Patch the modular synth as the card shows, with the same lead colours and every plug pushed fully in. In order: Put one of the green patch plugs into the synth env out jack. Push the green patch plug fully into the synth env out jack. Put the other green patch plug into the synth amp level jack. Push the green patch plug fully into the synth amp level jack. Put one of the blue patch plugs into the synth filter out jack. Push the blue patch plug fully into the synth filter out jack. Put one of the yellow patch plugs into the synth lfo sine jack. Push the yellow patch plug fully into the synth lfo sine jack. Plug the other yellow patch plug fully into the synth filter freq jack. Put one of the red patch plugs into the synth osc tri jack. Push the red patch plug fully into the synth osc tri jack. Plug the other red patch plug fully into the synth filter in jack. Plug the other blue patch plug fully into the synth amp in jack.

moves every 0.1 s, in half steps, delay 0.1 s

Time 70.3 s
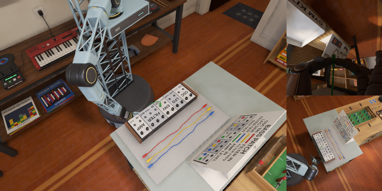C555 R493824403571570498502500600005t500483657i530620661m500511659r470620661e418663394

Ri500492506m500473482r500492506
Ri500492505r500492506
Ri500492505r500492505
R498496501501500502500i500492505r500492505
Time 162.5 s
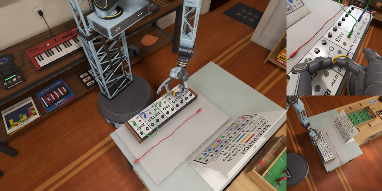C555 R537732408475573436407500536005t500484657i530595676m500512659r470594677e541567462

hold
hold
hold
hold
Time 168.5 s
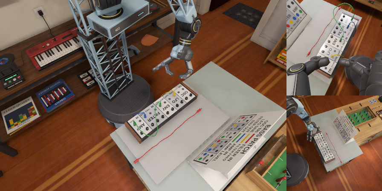C555 R537693414481588456411503545026t500474658i530623658m500523660r470625657e488535438

R483480489520512466500
R481484486519512466500
R481490486517514465500
R480492484515516465500
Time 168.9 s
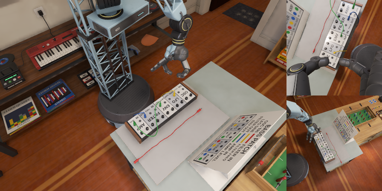C555 R533690412499595469417517554026t500474658i530623658m500523660r470625657e471527439

R477494485515516465500
R477494487516518467500
R476500491519520470500
R472510496523520473500
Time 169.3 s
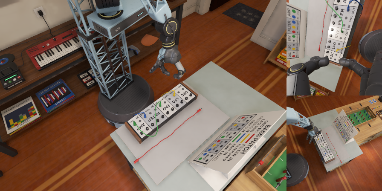C555 R529689409517596478430528566026t500474658i530623658m500523660r470625657e458524440

R465522506528520477500
R454540520530518482500
R442556533532516484500
R437570544532514484500
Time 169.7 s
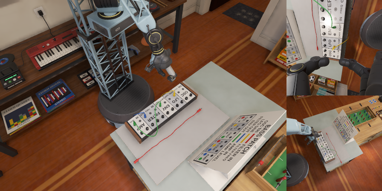C555 R520696413529596494444522579026t500474658i530623658m500523660r470625657e444530430

R436578548531514486500
R438584548531512486500
R443586545529510488500
R446588540527510487500
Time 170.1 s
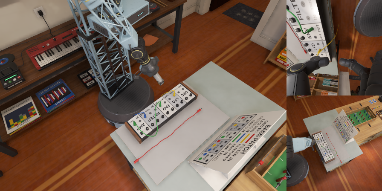C555 R508713423538592511453510588026t500474658i530623658m500523660r470625657e426548414

R449590537522508488500
R455598531519510487500
R464604523516512488500e483604447
R478610510511514491500e526598447
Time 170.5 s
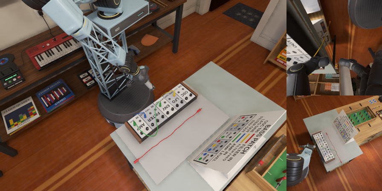C555 R499733429548586520460501591026t500474658i530623658m500523660r470625657e414571402

R484612497507516492500e559590449
R490612491502514494500e566590453
R493610489502514494500e547602460
R493610489501512496500e529608467
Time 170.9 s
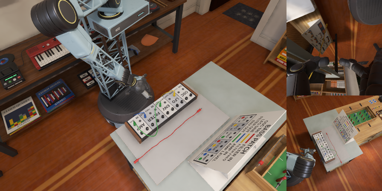C555 R497756429555582518469500595026t500474658i530623658m500523660r470625657e422593392

R495610490501512496500e516612474
R498608491499512498500e512614481
R497608491499512498500e504610487
R498606491499512498500e502610492
